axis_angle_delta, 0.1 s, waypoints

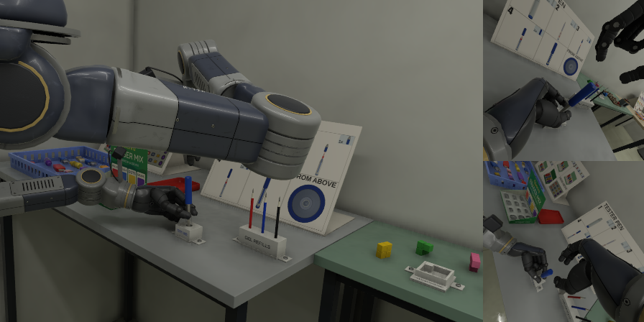R 529 4 1051, -1 0 -100, 76 65 0, 33, tips 15 23 124, 23 71 125, 6 72 125, -10 40 66, -21 39 60. L 530 4 920, 12 -96 -26, -99 -12 0, 0, tips 15 -34 125, 17 -54 126, 6 -43 74, -10 -40 66, -21 -39 59. Base. Camera -84 -656 1248, 75 63 -22, 66 -75 8

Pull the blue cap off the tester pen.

right position: 0.0 0.0 0.0; rotation: -0.53 -0.49 -0.70 0.8; gripper: 3.4; thumb: 0.0 0.0 0.0; index: 0.0 0.0 0.0; middle: 0.0 0.0 0.0; ring: 0.0 0.0 0.0; little: 0.0 0.0 0.0
left position: 0.0 0.0 0.0; rotation: -0.60 0.78 0.17 0.4; thumb: 0.5 -3.6 -1.9; index: 0.7 3.4 -2.1; middle: 0.0 0.0 -0.1; ring: 0.0 0.0 -0.2; little: 0.1 0.0 -0.3
base: 0.0 0.0 0.0
